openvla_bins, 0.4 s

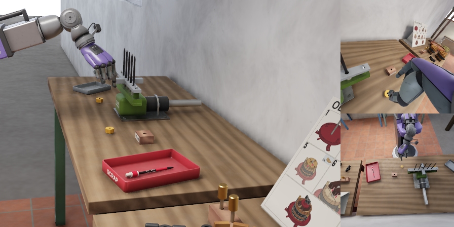R -204 -105 1512, 11 86 49, 75 26 -61, 20, tips 15 21 122, 15 74 123, 6 36 86, -9 31 78, -18 32 70. Base. Camera 536, 7 -95 -30

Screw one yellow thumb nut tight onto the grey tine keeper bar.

128 172 121 138 76 108 53 128 128 128 128 128 128 128 128 128 128 128 128 128 128 128 128 128 128
